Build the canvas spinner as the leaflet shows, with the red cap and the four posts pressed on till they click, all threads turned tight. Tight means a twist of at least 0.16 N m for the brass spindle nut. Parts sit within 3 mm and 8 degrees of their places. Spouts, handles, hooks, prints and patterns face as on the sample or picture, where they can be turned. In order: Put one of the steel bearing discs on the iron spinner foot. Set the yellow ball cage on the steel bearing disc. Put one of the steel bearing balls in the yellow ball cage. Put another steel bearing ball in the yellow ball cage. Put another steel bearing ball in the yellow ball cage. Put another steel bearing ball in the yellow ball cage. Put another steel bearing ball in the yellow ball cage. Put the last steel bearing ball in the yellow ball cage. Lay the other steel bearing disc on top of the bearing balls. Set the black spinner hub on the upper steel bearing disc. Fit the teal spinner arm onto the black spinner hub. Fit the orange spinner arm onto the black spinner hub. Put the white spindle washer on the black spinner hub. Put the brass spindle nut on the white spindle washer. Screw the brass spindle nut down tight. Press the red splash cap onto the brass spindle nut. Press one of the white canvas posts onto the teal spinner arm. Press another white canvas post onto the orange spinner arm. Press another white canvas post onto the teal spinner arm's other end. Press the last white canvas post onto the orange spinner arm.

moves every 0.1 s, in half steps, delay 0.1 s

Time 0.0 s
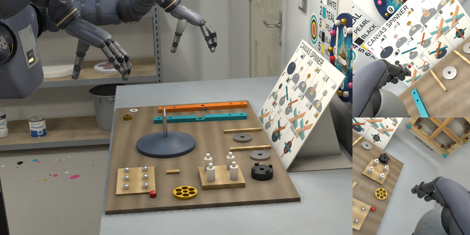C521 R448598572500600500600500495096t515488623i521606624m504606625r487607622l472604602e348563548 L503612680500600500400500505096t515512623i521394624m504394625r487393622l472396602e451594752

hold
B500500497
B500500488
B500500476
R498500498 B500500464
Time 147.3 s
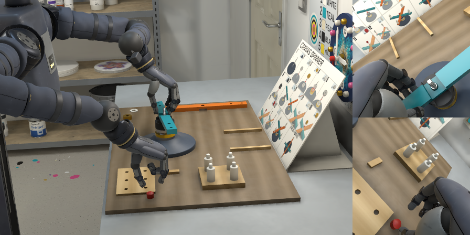C521 R473668574501600501594499534018t515523624i515570625m506544575r490540567l478539559e390587524 L478655665491599489401490495021t517473624i523436626m505437625r488439622l472440609e455613750

L500500498
hold
hold
L502498502
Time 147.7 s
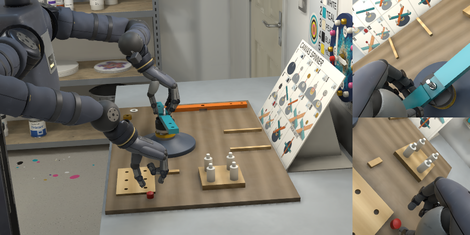C521 R473668574501600501594499534018t515523624i515570625m506544575r490540567l478539559e390587524 L478655665491599489401490496021t516473624i520435626m505437625r487439622l472440609e456613750

hold
L500500502
hold
hold
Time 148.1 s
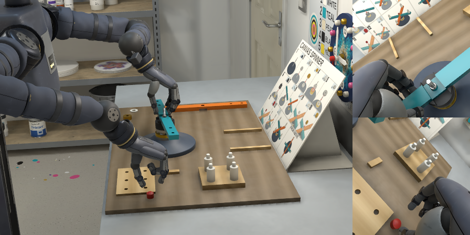C521 R473668574501600501594499534018t515523624i515570625m506544575r490540567l478539559e390587524 L478655665490599489401490496021t516473624i519436626m505437625r487440621l472440609e456613750

L500500502
L500502502t501452473m500514494
L500502502
L500504502500502500500
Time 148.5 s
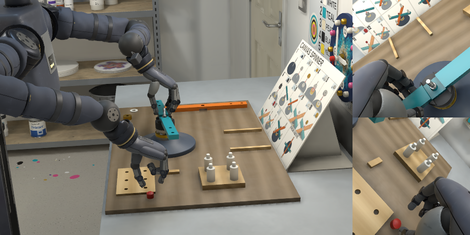C521 R473668574501600501594499534018t515523624i515570625m506544575r490540567l478539559e390587524 L478656665491599489401490496021t516473624i519436626m504437625r487440621l472440609e456614750

L504502502500512500500
L508502501500520500500
L506502501500514500500
Lt500461483i500524491m500511496r501507497
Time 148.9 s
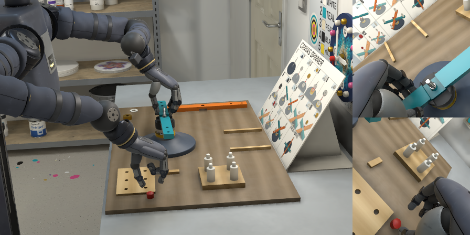C521 R473668574501600501594499534018t515523624i515570625m506544575r490540567l478539559e390587524 L480656665490599490401491505021t516473624i519436626m504437625r487440621l472440609e455613752

Lt499486497i500508498m500504499r500502499
Lt500501500i501499500m500499500r500499500l500499500
Lt500501500i501498500m501498500r500498500l500497500
Lt500502499i500497500m500496500r500496500l500496500
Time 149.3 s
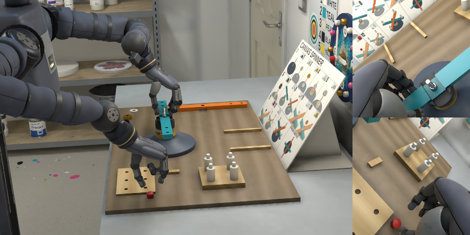C521 R473668574501600501594499534018t515523624i515570625m506544575r490540567l478539559e390587524 L480656665490599490401491506025t516475624i519434626m504436626r487439621l472439609e455613752

Lt500503499i500496500m500496500r500496500l500495500
Lt499508500i501491500m500490500r500488500l499486500
Lt499506501i501493500m500492500l500488500
Lt500502501l501491500
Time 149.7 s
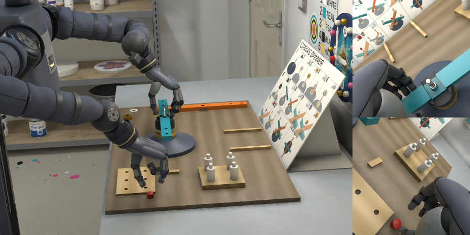C521 R473668574501600501594499534018t515523624i515570625m506544575r490540567l478539559e390587524 L480656665490599490401490506038t515481624i520427626m504428626r487430621l472428610e455613752

Lt500499500i501500499
hold
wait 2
R500482500
R500460500
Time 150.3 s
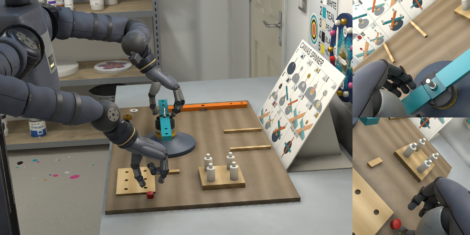C521 R473668574501600501594499534018t515523624i515570625m506544575r490540567l478539559e390587524 L480656665490599490401490506040t515481624i521426625m504425626r487425621l473423610e455613752

R500436500500502500500e478486502
R500418500e472486503
R498408502
R498406500
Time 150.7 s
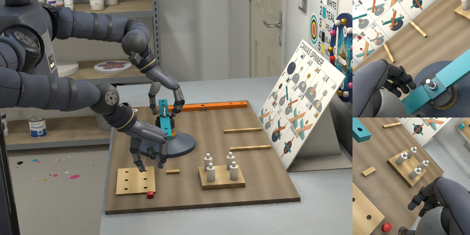C521 R473655574501600500594499533018t515523624i515570625m506544575r490540567l478539559e386584524 L480656665490599490401490506040t515481624i521426625m504425626r487425621l473423610e455613752

R500406500
R500408500
R500414500
R500422500
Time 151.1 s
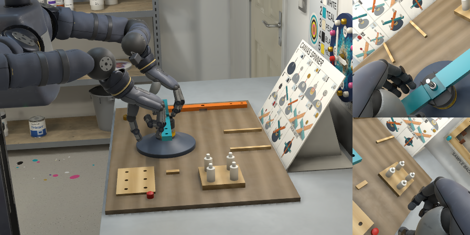C521 R473635574501600500594499533018t515523624i515570625m506544575r490540567l478539559e381581525 L480656665490599490401490506040t515481624i521426625m504425626r487425621l473423610e455613752

R500440500
R502460500
R502480502
hold
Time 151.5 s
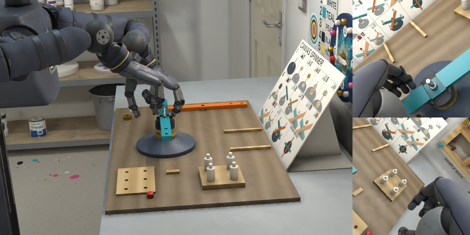C521 R473621574501600500594499533018t515523624i515570625m506544575r490540567l478539559e382582524 L480656665490599490401490506040t515481624i521426625m504425626r487425621l473423610e455613752

hold
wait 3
R500500502500498500500
R503500506498496500500
R503500508
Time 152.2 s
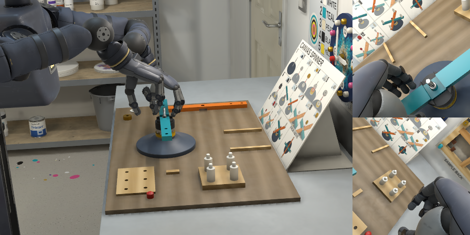C521 R473621574501600501594499534018t515523624i515570625m506544575r490540567l478539559e382582524 L480656665490599490401490506040t515481624i521426625m504425626r487425621l473423610e455613752

R505502510496496500500e514498499
R505502514496494500500e518494500
R506502517496494500500e518498498
R506502517498494500500e520502500
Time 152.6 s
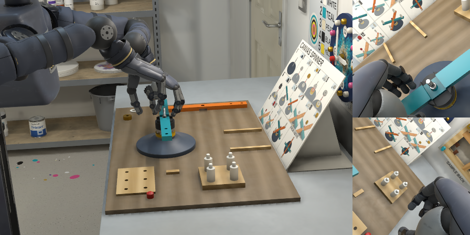C521 R474621576500600498593500537018t515523624i515570625m506544575r490540567l478539559e386582524 L480656665490599490401490506040t515481624i521426625m504425626r487425621l473423610e455613752

R506502519498492500500e520500500
R506504521498492500500e522500500
R506506521498492500500e522502500
R506506523498492500500e524506500
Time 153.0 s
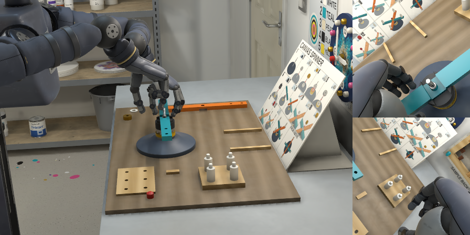C521 R476622581500600496591501542018t515523624i515570625m506544575r490540567l478539559e390582524 L480656665490599490401490506040t515481624i521426625m504425626r487425621l473423610e455613752

R506508523500492500500e524514500
R506508523500492500500e524518500
R504508522502492500500e522516502
R504510520502494500500e518516502
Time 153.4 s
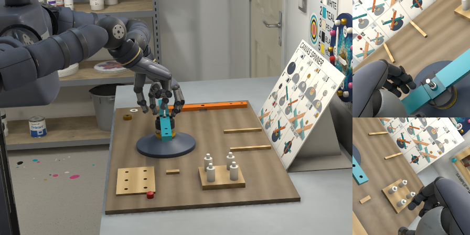C521 R477623585500600495588502547018t515523624i515570625m506544575r490540567l478539559e396585524 L480656665490599490401490506040t515481624i521426625m504425626r487425621l473423610e455613752

R504508518504494500500e514522501
R501510514504496500500e510528499
R501508510504498500500e506530499
R501510506504500500500e504528500 Le498500500
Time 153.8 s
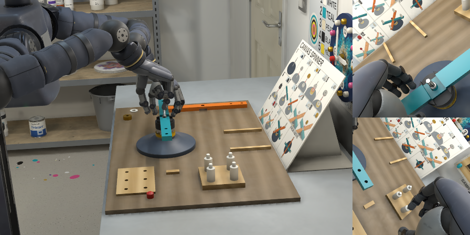C521 R478625589500600498586501551018t515523624i515570625m506544575r490540567l478539559e399590524 L480656665490599490401490506040t515481624i521426625m504425626r487425621l473423610e455613752

R500510502504502500500e498528500 Le500502500
R498512496504502500500e492528499
R497510492504504500500e492526501
R497510488504506500500e488522501
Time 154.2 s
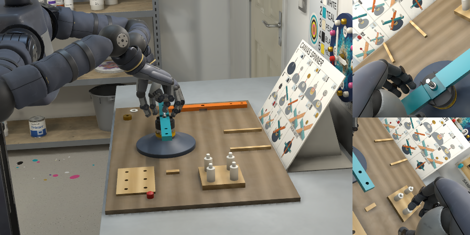C521 R478628590501600501586499550018t515523624i515570625m506544575r490540567l478539559e399596524 L480656665490599490401490506040t515481624i521426625m504425626r487425621l473423610e455613752

R496508484502506500500e482522498
R494508481502508500500e480518500
R494508479502508500500e478516500
R494506477500508500500e478514500
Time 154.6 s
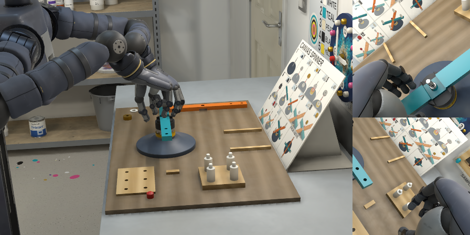C521 R477630586501600503589498546018t515523624i515570625m506544575r490540567l478539559e395601524 L480656665490599490401490506040t515481624i521426625m504425626r487425621l473423610e455613752

R493506475498508500500e482508502
R493506475498508500500e482504502
R494506477498508500500e480504500
R492504477498508500500e482502502
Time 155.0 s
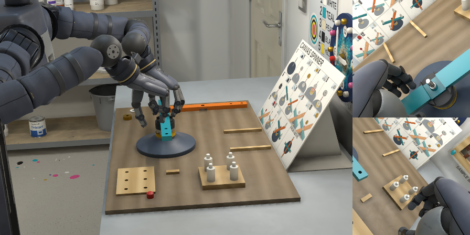C521 R476631581501600503591498540018t515523624i515570625m506544575r490540567l478539559e390603524 L480656665490599490401490506040t515481624i521426625m504425626r487425621l473423610e455613752

R492502479498508500500e480500500
R494502483498506500500e484500500
R494502485498504500500e492498503
R497502488498504500500e492498501
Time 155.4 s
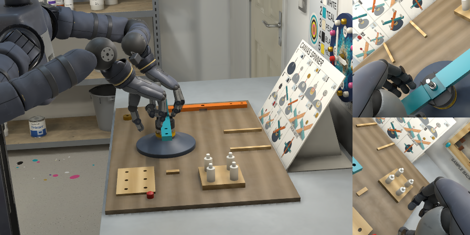C521 R474632576501600502594498535018t515523624i515570625m506544575r490540567l478539559e386604524 L480656665490599490401490506040t515481624i521426625m504425626r487425621l473423610e455613752

R497500492
R498500496
hold
hold
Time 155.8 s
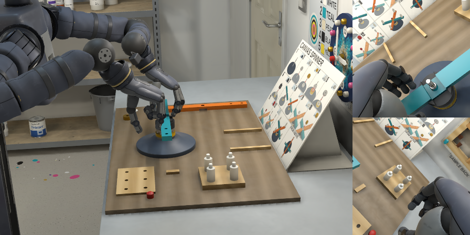C521 R473632574501600501594499534018t515523624i515570625m506544575r490540567l478539559e384604524 L480656665490599490401490506040t515481624i521426625m504425626r487425621l473423610e455613752

R500504500 L502480504
R500512500 L505460512500504500500
R498546500498500502500e494522503 L517460528500514500500
R498580500e488532505 L527474545500526498500
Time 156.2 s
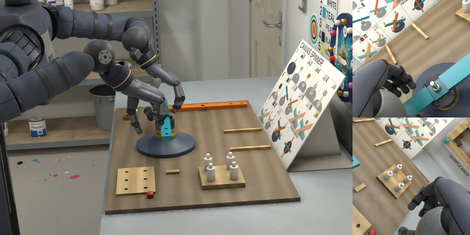C521 R473633574501600501594499534018t515523624i515570625m506544575r490540567l478539559e384604524 L480652666490599490401490507040t515481624i521426625m504425626r487425621l473423610e455611753

R500596502e481534506 L534490555502532496500
R500598502e485528508 L534500557502534496500
R500592500e490516505 L534508557500536496500
R500584498e496502500 L534510557499536494500
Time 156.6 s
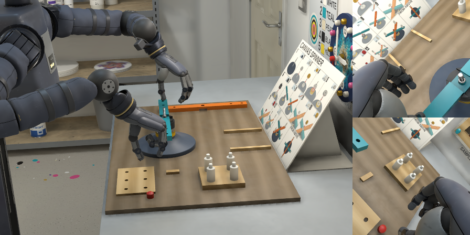C521 R473653574500600500594500534018t515523624i515570625m506544575r490540567l478539559e382611526 L487649677490599494404492528040t515481624i521426625m504425626r487425621l473423610e448608765

R500566500 L534512557501536494500
R500544500 L534512557502536496500
R500520500 L534512557502536496500
L534512557501536494500
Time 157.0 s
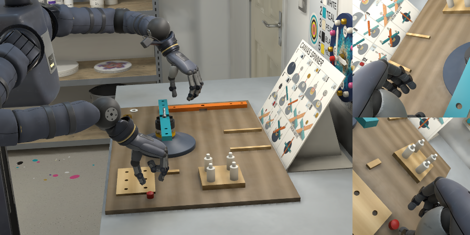C521 R473667574500600500594500534018t515523624i515570625m506544575r490540567l478539559e382611526 L494651689492600496415495553040t515481624i521426625m504425626r487425621l473423610e440607775

L532514557501536494500e480492520
L532514557500536496500e484496516
R500500500 L534512557500536496500
L534512557501536494500
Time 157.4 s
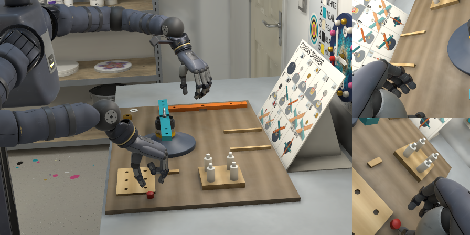C521 R473668574500600500594500534018t515523624i515570625m506544575r490540567l478539559e382611526 L502654702495600498433498574040t515481624i521426625m504425626r487425621l473423610e435606780

L534512557501536494500
L534512557501536494500
L532514557502536496500
L532514557504536496500
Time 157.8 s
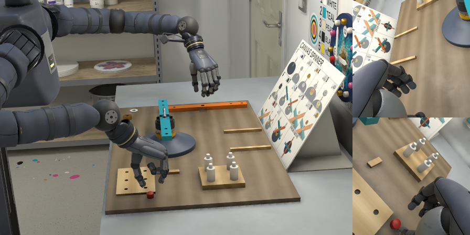C521 R473668574500600500594500534018t515523624i515570625m506544575r490540567l478539559e382611526 L509657714499600500454500589040t515481624i521426625m504425626r487425621l473423610e435609779

L534514555501536494500
L534520555501536494500
L531528551502534496500
L527534545504532496500
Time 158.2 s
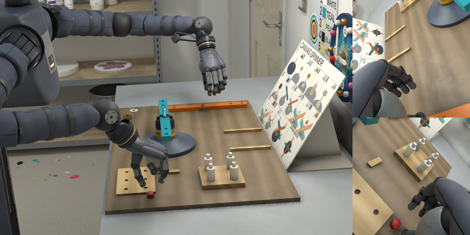C521 R473668574500600500594500534018t515523624i515570625m506544575r490540567l478539559e382611526 L517660726502600500480500598040t515481624i521426625m504425626r487425621l473423610e440611775

L517538532502520496500
L508534515
L503520506
hold
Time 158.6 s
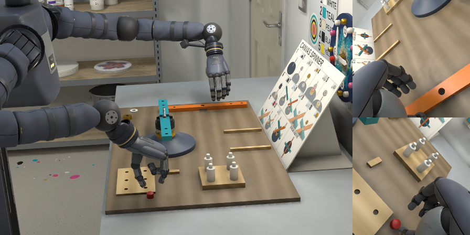C521 R473668574500600500594500534018t515523624i515570625m506544575r490540567l478539559e382611526 L521668733504600500495500600040t515481624i521426625m504425626r487425621l473423610e444614769

L500500500
hold
L500502500
L498512500
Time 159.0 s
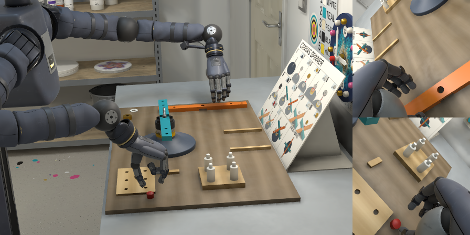C521 R473668574500600500594500534018t515523624i515570625m506544575r490540567l478539559e382611526 L521669733504600500495500600040t515481624i521426625m504425626r487425621l473423610e444614768

L496524498
L496530496500498500500e498506500
L498528498
L500520500
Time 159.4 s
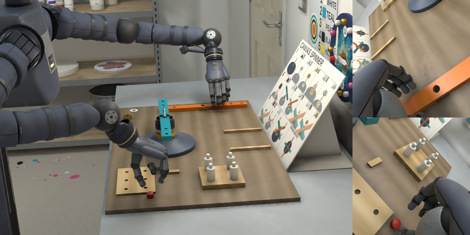C521 R473668574500600500594500534018t515523624i515570625m506544575r490540567l478539559e382611526 L520673733504600501494500600040t515481624i521426625m504425626r487425621l473423610e444616768

L498516500
hold
L500502500
Lt500496500i500503500m500505499r500504500l500502500
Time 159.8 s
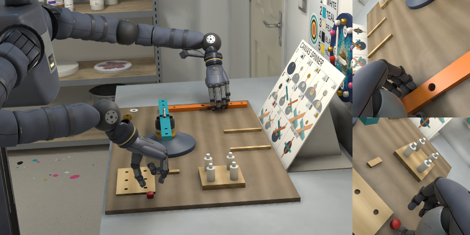C521 R473668574500600500594500534018t515523624i515570625m506544575r490540567l478539559e382611526 L520676733505600500494500600040t515481624i521426625m504425626r487425621l473423610e444617768

Lt500495500l500503500
Li500504500m500505500r500504500
Lt500496500i500504500m500504500r500504500l500503500
Lt500497500i500504500m500504500r500504500l500503500
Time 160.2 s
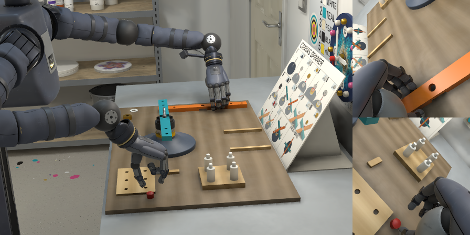C521 R473668574500600500594500534018t515523624i515570625m506544575r490540567l478539559e382611526 L520676733504600500494500600032t515476624i521427625m504431625r487430621l473426610e444617768

Lt500497500i500505500m500505500r500504500l500503500
Lt500497500i500505500m500504500r500504500l500504500
Lt500501500i500506500m500499500r500504500l500505500
Li500506500r500502500l500505500
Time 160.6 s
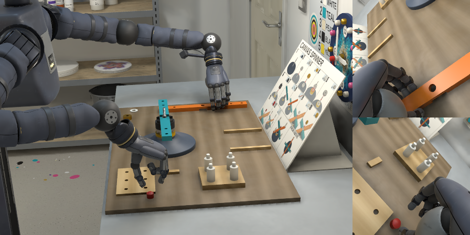C521 R473668574500600500594500534018t515523624i515570625m506544575r490540567l478539559e382611526 L520676733505600500494500600028t515475624i521430626m504434626r487434621l473430610e444617767

Li500507500m500499500r500499500l500506500
Li500508499l500506500
Li500509499l500506499
Li500509499l500506499
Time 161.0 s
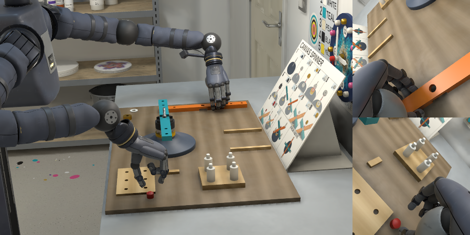C521 R473668574500600500594500534018t515523624i515570625m506544575r490540567l478539559e382611526 L520676733505600500494500600027t515476624i521434626m504433625r487434622l472438610e444617767

Lt500490498i500508498m500503499r500501500l500500499
Lt503469489i499518493m500508497r501504499l500498500
Lt506453477i498526488m501513495r501506498
Lt507451472i498531485m501514494r501507498
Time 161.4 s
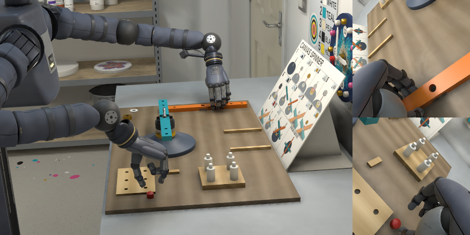C521 R473668574500600500594500534018t515523624i515570625m506544575r490540567l478539559e382611526 L521676733505600500494500600022t515473624i522436626m504435625r488435621l472439609e444617767

Lt506451472i495532485m500515494l500501500
Lm500514494l500502500
hold
Lt508451472m501515494
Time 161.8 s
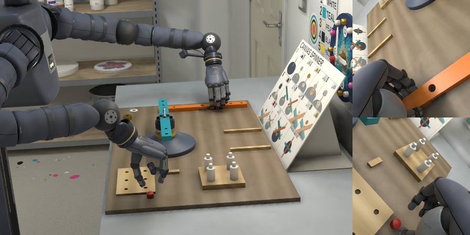C521 R473668574500600500594500534018t515523624i515570625m506544575r490540567l478539559e382611526 L520676733504600500494500600021t514472624i522436626m504436625r488435621l472440609e444617768

hold
L502498500
L502492500
L502480500
